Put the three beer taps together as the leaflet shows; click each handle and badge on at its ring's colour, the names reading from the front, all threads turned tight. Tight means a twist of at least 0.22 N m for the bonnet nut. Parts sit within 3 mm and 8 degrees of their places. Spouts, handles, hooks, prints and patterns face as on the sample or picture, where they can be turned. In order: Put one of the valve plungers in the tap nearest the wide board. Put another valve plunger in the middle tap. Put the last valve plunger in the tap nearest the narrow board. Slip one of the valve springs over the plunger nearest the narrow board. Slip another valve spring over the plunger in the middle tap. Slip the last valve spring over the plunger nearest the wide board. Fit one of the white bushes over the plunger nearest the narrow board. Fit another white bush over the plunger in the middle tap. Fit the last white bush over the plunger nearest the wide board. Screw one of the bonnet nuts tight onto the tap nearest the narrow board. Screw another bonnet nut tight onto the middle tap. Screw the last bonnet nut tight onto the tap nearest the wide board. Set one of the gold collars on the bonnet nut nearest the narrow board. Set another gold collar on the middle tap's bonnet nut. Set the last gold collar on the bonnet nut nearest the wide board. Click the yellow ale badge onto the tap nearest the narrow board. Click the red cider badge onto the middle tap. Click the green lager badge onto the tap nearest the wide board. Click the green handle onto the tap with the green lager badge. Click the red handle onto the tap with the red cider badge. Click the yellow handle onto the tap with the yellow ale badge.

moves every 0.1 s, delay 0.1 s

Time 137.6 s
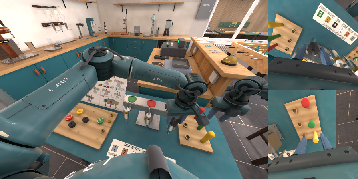C540 R603601315500600500595500470045e629525247 L546594309500600499400500498047e472526318 E511540

L500500500500500500460
L500500500500500500460
L500500500500500500463
L500500500500504500500
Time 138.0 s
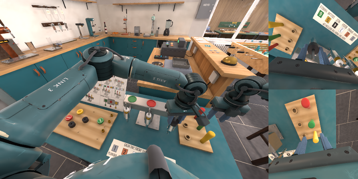C540 R603601315500600500595500470045e629525247 L546594309500600499400500497036e472526318 E511540

L500500500500522500500
L500500500500541500500
L500500500500550500500
L500500500500552499500
